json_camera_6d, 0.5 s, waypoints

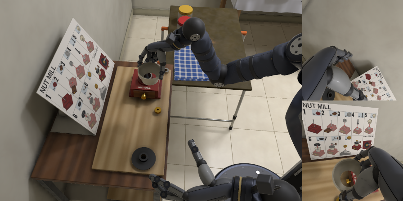R -5 -112 919, -25 82 52, -79 -48 38, 60, tips 15 -5 124, 15 95 125, 6 45 62, -10 43 56, -22 42 50. L 51 140 569, -60 -58 56, 75 -65 13, 96, tips 15 12 123, 21 -106 124, 4 -106 125, -13 -107 122, -28 -104 102. Base. Camera 900, -1 -61 -80
{"right": {"position": [-0.005, -0.112, 0.919], "rotation": [-0.556, 0.314, -0.769, -0.793, -0.479, 0.378], "gripper": 0.060, "thumb": [0.015, -0.005, 0.124], "index": [0.015, 0.095, 0.125], "middle": [0.006, 0.045, 0.062], "ring": [-0.010, 0.043, 0.056], "little": [-0.022, 0.042, 0.050]}, "left": {"position": [0.051, 0.140, 0.569], "rotation": [-0.286, -0.494, -0.821, 0.751, -0.648, 0.128], "gripper": 0.096, "thumb": [0.015, 0.012, 0.123], "index": [0.021, -0.106, 0.124], "middle": [0.004, -0.106, 0.125], "ring": [-0.013, -0.107, 0.122], "little": [-0.028, -0.104, 0.102]}, "base": [0.000, 0.000, 0.000]}

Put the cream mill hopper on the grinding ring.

{"right": {"position": [-0.023, -0.194, 0.976], "rotation": [-0.541, 0.327, -0.775, -0.806, -0.467, 0.365], "gripper": 0.044, "thumb": [0.015, 0.005, 0.125], "index": [0.015, 0.086, 0.126], "middle": [0.006, 0.045, 0.063], "ring": [-0.011, 0.043, 0.055], "little": [-0.021, 0.041, 0.051]}, "left": {"position": [0.051, 0.140, 0.569], "rotation": [-0.286, -0.494, -0.821, 0.750, -0.648, 0.128], "gripper": 0.096, "thumb": [0.015, 0.012, 0.123], "index": [0.021, -0.106, 0.124], "middle": [0.004, -0.106, 0.125], "ring": [-0.013, -0.107, 0.122], "little": [-0.028, -0.104, 0.102]}, "base": [0.000, 0.000, 0.000]}
